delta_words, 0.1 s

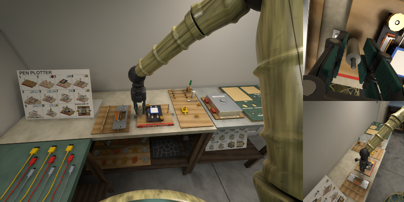R -70 485 518, 0 100 0, 100 0 8, 28. Base. Head -3 39. Camera 550, 0 63 78, 100 0 0

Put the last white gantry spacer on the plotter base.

R up 9 B500500500
